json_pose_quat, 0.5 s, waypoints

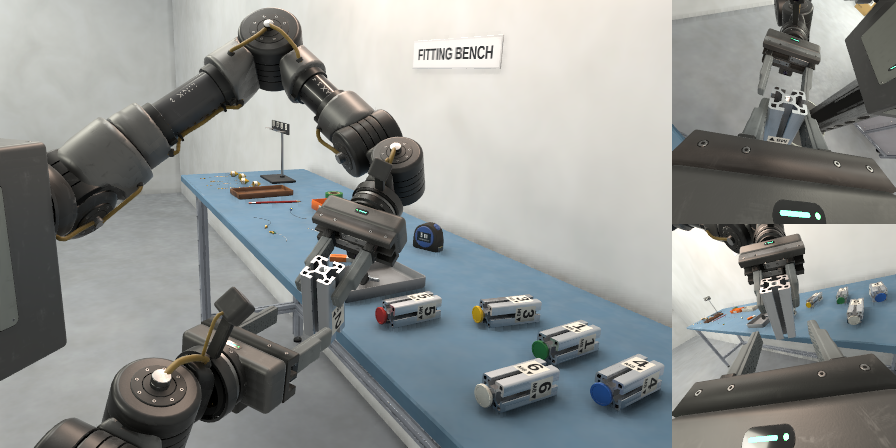R 447 199 140, 18 98 -1, 98 -18 -11, 64. L 459 251 173, -21 -80 -56, -98 15 15, 40. Camera 692 -336 419, -34 91 -26, 94 35 2
{"right": {"position": [0.447, 0.199, 0.140], "rotation": [0.480, -0.569, -0.425, -0.514], "gripper": 0.064}, "left": {"position": [0.459, 0.251, 0.173], "rotation": [0.395, 0.603, -0.648, 0.248], "gripper": 0.040}}

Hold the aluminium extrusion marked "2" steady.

{"right": {"position": [0.447, 0.201, 0.141], "rotation": [0.490, -0.566, -0.416, -0.516]}, "left": {"position": [0.458, 0.247, 0.173], "rotation": [0.394, 0.589, -0.656, 0.259], "gripper": 0.000}}
